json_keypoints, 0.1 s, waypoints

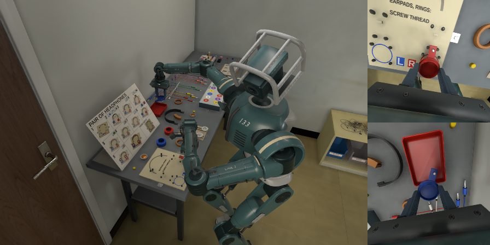R 364 -658 85, 1 0 -100, 86 -52 0, 46. L 307 -95 54, 0 -1 -100, -59 -81 0, 46. Base. Camera 518 716 950, -17 -76 -62, -97 22 0
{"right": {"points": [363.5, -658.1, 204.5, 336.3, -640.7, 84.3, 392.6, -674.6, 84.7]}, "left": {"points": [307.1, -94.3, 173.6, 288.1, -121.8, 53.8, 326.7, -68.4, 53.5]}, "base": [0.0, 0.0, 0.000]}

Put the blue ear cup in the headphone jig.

{"right": {"points": [362.7, -658.3, 205.2, 337.9, -642.3, 85.0, 389.7, -673.5, 85.4]}, "left": {"points": [307.1, -94.1, 157.3, 289.9, -120.4, 37.8, 324.3, -72.4, 36.9]}, "base": [0.2, 0.5, 0.000]}
